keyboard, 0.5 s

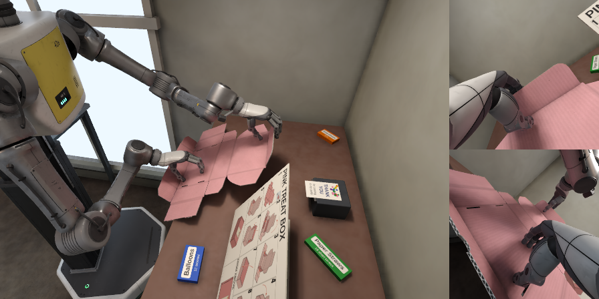R -145 748 730, 48 87 -10, 86 -44 25, 68, tips 12 9 134, 25 94 135, 6 93 135, -11 94 131. L 151 589 764, 39 92 -7, -91 39 16, 46, tips 14 -23 134, 25 -85 135, 6 -84 135, -11 -88 131. Base. Camera 1551, -1 65 76, 100 1 0

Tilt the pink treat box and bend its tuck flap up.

R> x15 thumb 0 -1 0 middle 1 1 0 L> d11 f2 w15 q1 j2 x1 index 0 4 0 middle 0 3 0 ring 0 6 0
